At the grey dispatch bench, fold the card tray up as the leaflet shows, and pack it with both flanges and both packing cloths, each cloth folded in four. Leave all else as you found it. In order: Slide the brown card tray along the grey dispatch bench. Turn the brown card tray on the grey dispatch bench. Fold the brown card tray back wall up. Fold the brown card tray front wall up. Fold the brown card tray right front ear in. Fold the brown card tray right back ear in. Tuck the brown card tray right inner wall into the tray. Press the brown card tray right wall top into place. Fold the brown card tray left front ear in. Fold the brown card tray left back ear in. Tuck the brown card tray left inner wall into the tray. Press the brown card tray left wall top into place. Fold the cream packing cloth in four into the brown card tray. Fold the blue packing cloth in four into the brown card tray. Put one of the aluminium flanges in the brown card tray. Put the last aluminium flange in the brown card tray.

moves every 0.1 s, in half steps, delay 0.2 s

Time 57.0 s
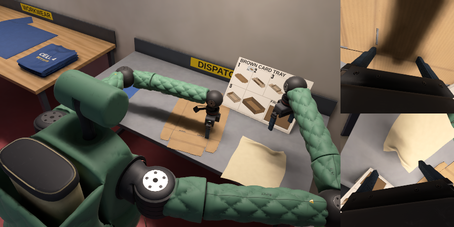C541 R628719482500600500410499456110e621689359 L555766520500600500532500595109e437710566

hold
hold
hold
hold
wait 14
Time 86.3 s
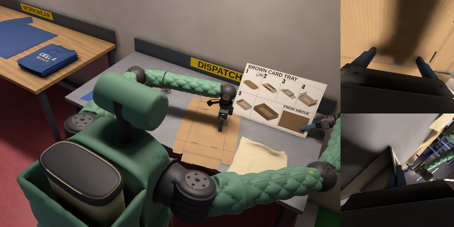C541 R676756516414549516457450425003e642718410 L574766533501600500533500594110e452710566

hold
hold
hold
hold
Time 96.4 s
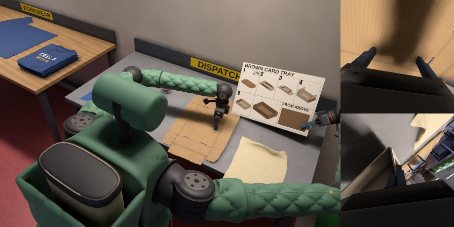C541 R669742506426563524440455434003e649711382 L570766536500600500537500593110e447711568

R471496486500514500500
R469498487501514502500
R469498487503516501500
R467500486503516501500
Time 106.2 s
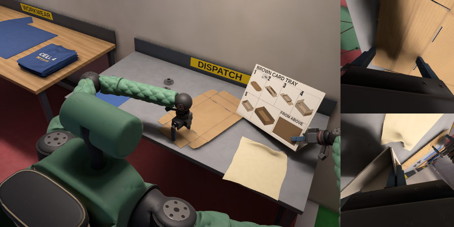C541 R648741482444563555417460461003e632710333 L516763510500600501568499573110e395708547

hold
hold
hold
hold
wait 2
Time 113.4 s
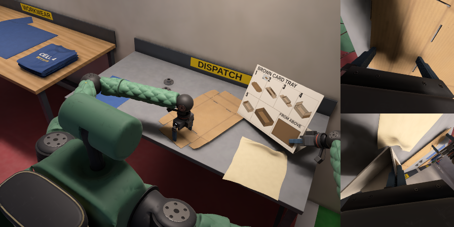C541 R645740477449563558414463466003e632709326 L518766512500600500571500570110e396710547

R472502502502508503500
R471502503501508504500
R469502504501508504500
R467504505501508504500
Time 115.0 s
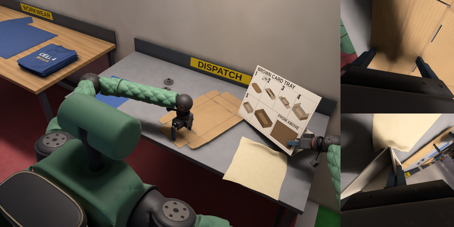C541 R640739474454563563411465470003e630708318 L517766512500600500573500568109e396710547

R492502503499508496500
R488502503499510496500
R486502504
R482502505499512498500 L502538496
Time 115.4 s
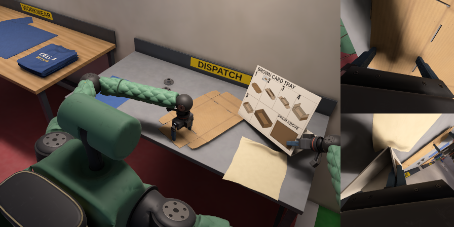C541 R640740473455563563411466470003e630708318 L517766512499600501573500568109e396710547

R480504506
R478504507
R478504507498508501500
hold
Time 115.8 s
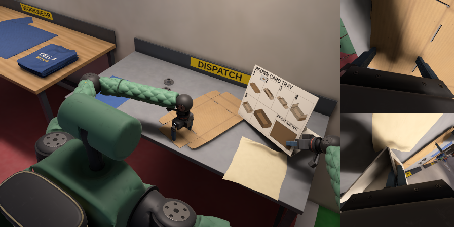C541 R640740473458564564410467473004e630707316 L517766512499600501573500568109e396710547

hold
R482504509
R482504509
R479506509498508501500
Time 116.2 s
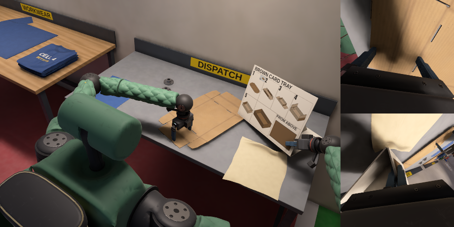C541 R639739473458564565409467474005e630707316 L517766512499600501573500568109e396710547

R475506509
R472506512500510500500
R470508513
R467508512499508503500
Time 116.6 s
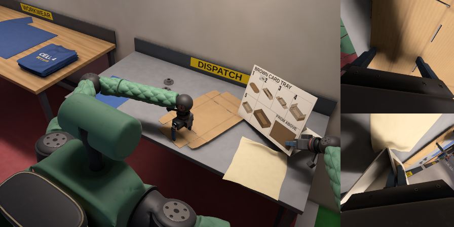C541 R639739473459564565409468475005e630707315 L517766512499600501573500568109e396710547

R466508513499508503500
hold
hold
hold
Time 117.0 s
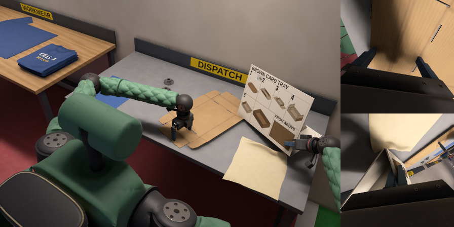C541 R638739472462565566408469478006e629706314 L517766512499600501573500568109e396710547

R470510516501504504500
hold
hold
R469510516
R467510512499506503500
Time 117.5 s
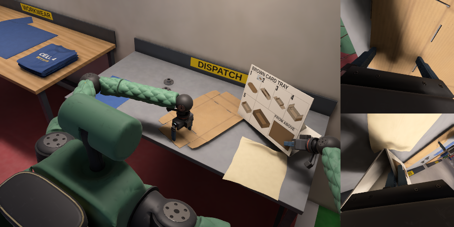C541 R637739472462564567408469478006e629706313 L517766512499600501573500568109e396710547

R464510512499508503500
R463510510
R462510511501506504500
R462510511501506504500
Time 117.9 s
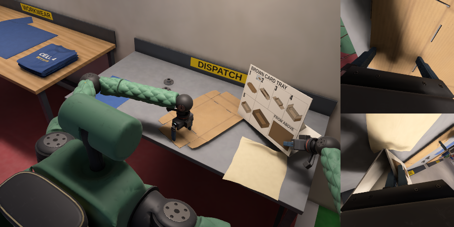C541 R637739472464564567407469480007e629706312 L517766512499600501573500568109e396710547

R463510513
hold
hold
hold
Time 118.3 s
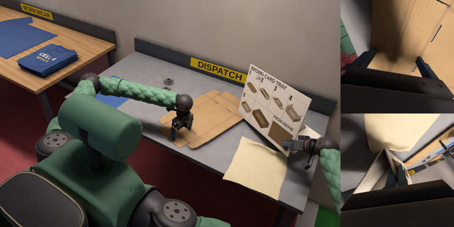C541 R636739471465564568407469481007e629705311 L517766512499600501573500568109e396710547

hold
hold
hold
R467512515499506503500
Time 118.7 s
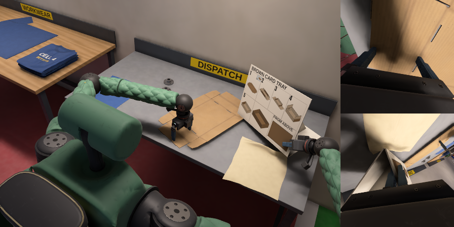C541 R635739471464564568407469481006e629705311 L517766512499600501573500568109e396710547

R466512513
R463512513499508503500
R460512512
R460512512499508503500
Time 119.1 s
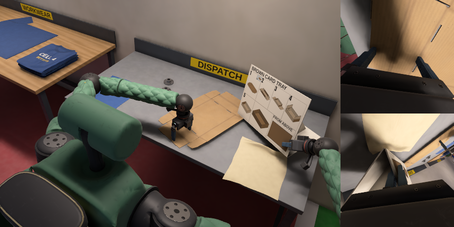C541 R635739471465564569407469482006e629705310 L517766512499600501573500568109e396710547

R458512513
hold
hold
hold
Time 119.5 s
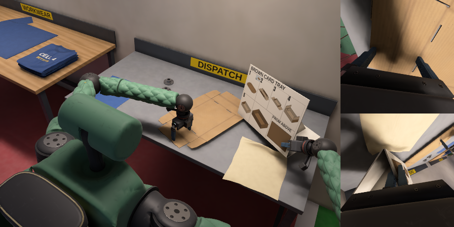C541 R633739470467564569406470484007e628705309 L517766512499600501573500568109e396710547

R462514516501506504500
R460514515
R457514514499508503500
R457514514
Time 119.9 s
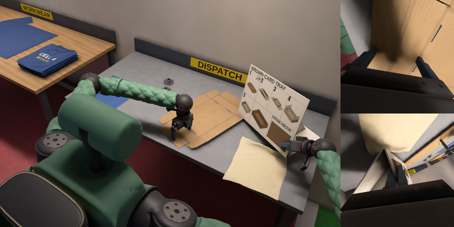C541 R633739470467564570406469484007e628705308 L517766512499600501573500568109e396710547

R458514516501508502500
R462512516 L504536495
hold
L506536494
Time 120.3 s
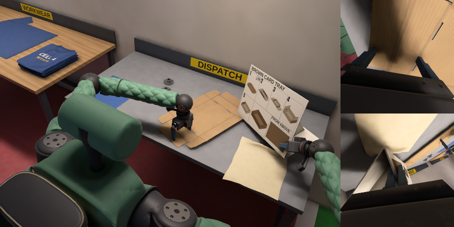C541 R631739470469564570406470486007e628704307 L517766512499600501573500568110e396710547

R466512518
hold
hold
R465514516499508503500
R462514516
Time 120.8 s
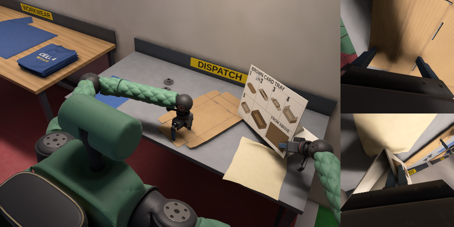C541 R630739469469564570406470486007e628704307 L517766512499600501573500569110e396710547

R460514515501510502500
R458514516
R458514516501508502500
R457514519501508502500
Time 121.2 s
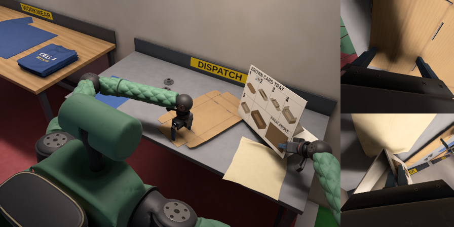C541 R629739469470564571405470488007e627704306 L517766513499600501573500569109e395710547

hold
hold
hold
R461516521501508502500
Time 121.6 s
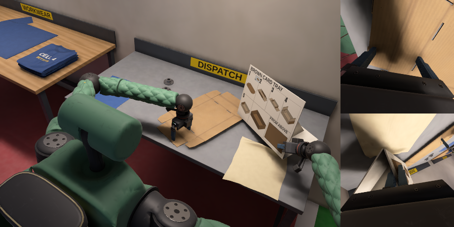C541 R628739468472564572405470489007e627703305 L516766513499600501572500569109e395710547

R457516519
R456516517501510502500
R457516519
R456516520
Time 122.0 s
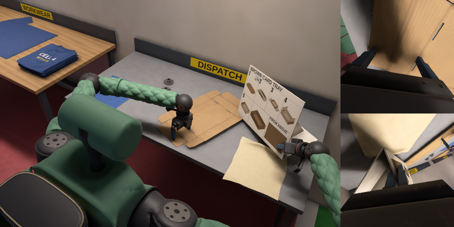C541 R628739468473564572405471490008e627703304 L516766513499600501572500570109e395710547

R456516520501508502500
R453516519501510502500
R453516519
R454518521501508504500
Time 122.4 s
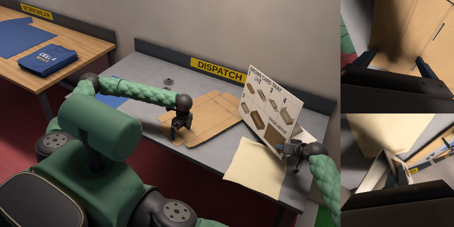C541 R627739467474564573405471492008e627703303 L516766513498600501571500570109e395710547

R454518521502508503500
R457518522501508502500
hold
hold
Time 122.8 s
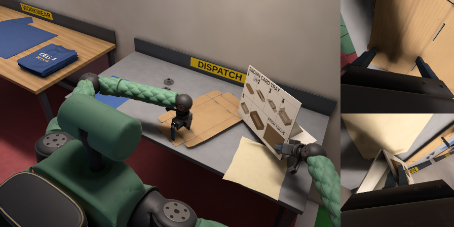C541 R625739467475563574405470493009e626702301 L516766513498600502571500571108e395710547

hold
R467516522
R472514519
R478512514500504500500
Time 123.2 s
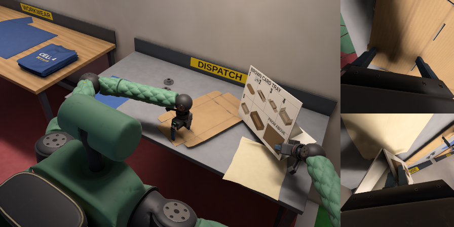C541 R625739467476563574405470494008e626702301 L516766513498600502571500571108e395710547

R488512511
R494510506
R499506503496508498500
R507504500497508495500e502490503
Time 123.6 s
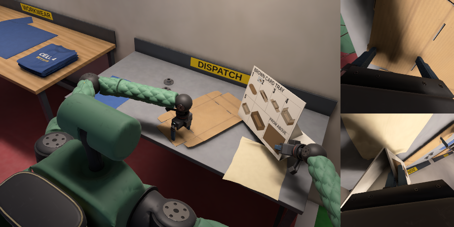C541 R625739467473562574405470491006e626703301 L516766513499600502571500571108e395710547

R511502495497508495500
R513500494
R513502494496510493500
hold
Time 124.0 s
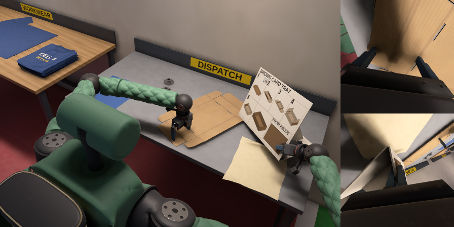C541 R626739466471562573406468489005e626702301 L517766513499600501571500570109e396710547

R506500498
hold
hold
hold
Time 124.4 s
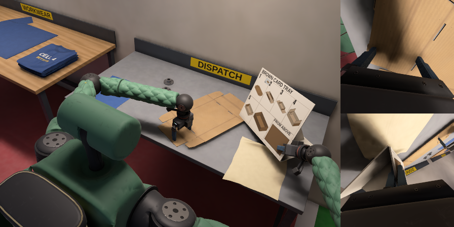C541 R627739466471561573406468489005e626701300 L517766512499600501571500570109e397710547

L500530493
L500524493
L500514493
L500502493
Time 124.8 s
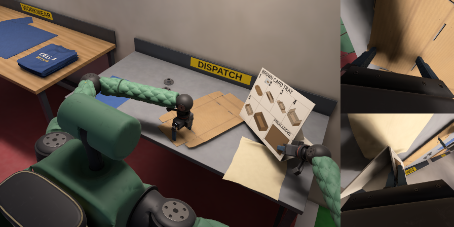C541 R627739466471561573406468489005e626701300 L517766512499600501571500570109e397710547

L497492495
L496482498
L496476498
L496480498
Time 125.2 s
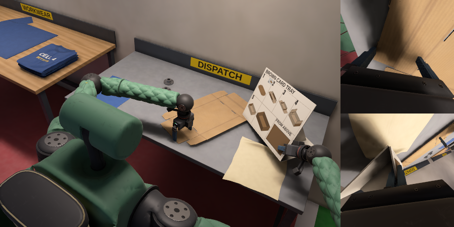C541 R628739466472561574406468491003e626701300 L518765512500600500571500571110e397710547

hold
hold
hold
hold
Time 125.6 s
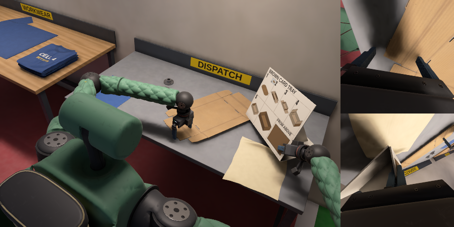C541 R628739465474562574405469493003e626701299 L518762512500600500571500571110e396709547

hold
hold
hold
hold
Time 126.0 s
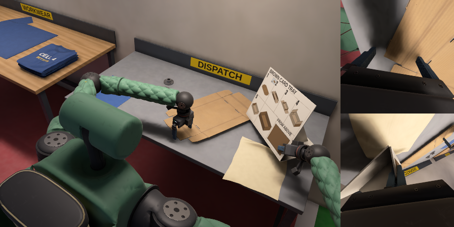C541 R628739465474563574405469493003e626701299 L518762512500600500571500571110e396709547

hold
hold
hold
hold
hold
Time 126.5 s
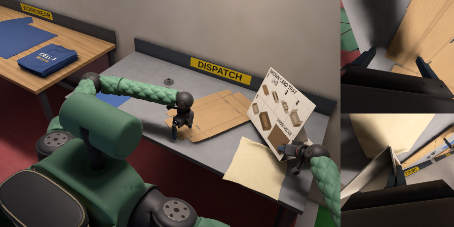C541 R628739466475563573405470494003e626701299 L518762512500600500571500571110e396709547

R504498509498498497500 L504498502500498500500
R507498522499494498500 L509496506500496500500
R511498534497490499500 L515496512500496500500
R512498540497488499500 L519496514500496500500
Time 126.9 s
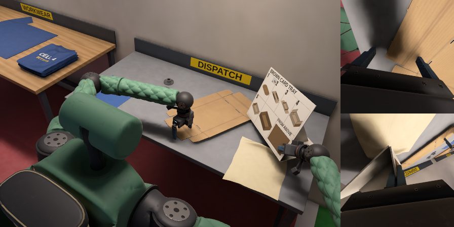C541 R628739466474563573405469493003e626701300 L518762512500600500570500571110e397709547

R512498543498488501500 L520496516500494500500
R512500540498488501500 L522496514500494500500
R512496540498488501500 L522494514502494499500
R512498540498488501500 L521494513501494497500
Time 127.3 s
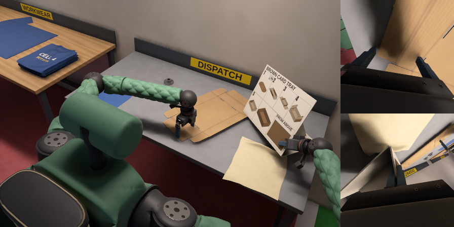C541 R632740475466563570407466485003e629705313 L523762515499600500567501574110e401709547

R511498538500488500500 L519496514499494498500
R510500537500488500500 L520496516500494500500e528500498
R510498537500488500500 L522496514500494500500e532498498
R510500537501490502500 L522496514500494500500e528500498
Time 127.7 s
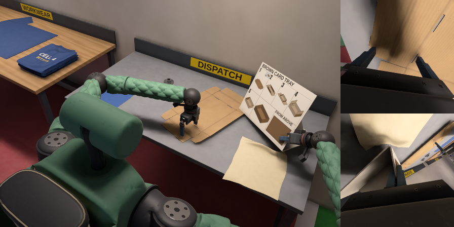C541 R635740483459563566409463479003e631708322 L527761518500600500564500577110e404709547

R511500534501490502500 L521496513502494499500
R509500532501492502500 L522494514502494499500
R507498532503492501500 L521492513500496500500
R507500532503492501500 L522494514500494500500
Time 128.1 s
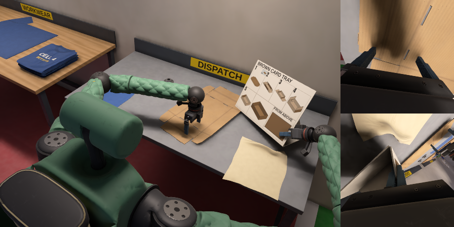C541 R637741491451561562413460472003e632711333 L533761521500600500561500580110e408708547

R507500529503492501500 L519496514500494500500
R507500529504492502500 L520494516502494499500
R508500526506494501500 L522494514502494499500
R505500526506494501500e496510548 L521494513500494500500
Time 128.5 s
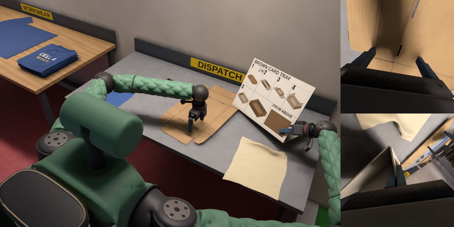C541 R640742498446560559416457466003e632714343 L538760525500600500557501582110e413707547

R504500524505494504500 L521494513499496498500
R504500524505494504500 L520494516499496498500
R506502523507496503500 L519496514500494500500
R504504524508496502500 L522496514502494499500
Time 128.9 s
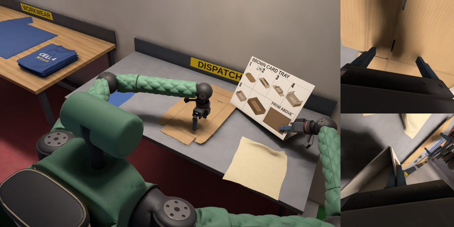C541 R641743503441558556419455461003e632715352 L543760528500600500554500584110e417707546

R506506523509496503500 L522494514502494499500
R503508522508496504500 L522494514500494500500
R503510519508496504500 L521494513500494500500
R502512521508496504500 L521494513500494500500
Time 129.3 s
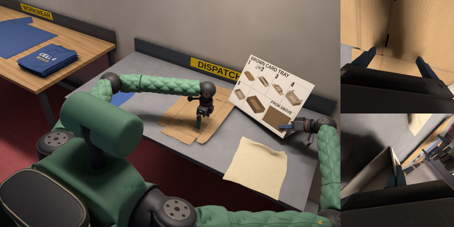C541 R643745508437555556422454457003e631718359 L548759531500600500550500586110e421707545

R502512521508496504500 L520494516502494499500e532498493
R501510519508496504500 L520496516502494499500
R502512518508496504500 L521494513500494500500
R501514516506496506500 L521496513500494500500
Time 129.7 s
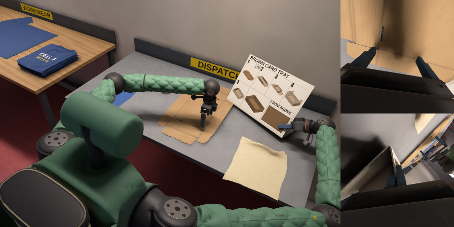C541 R644749513433551554426453453003e629721366 L553759534500600500546500589110e426706545

R500514514506498506500 L521494513
R499512513507498503500 L518496512500496500500
R498506508507498503500 L513494508500496500500
R497502507507500503500 L509496506
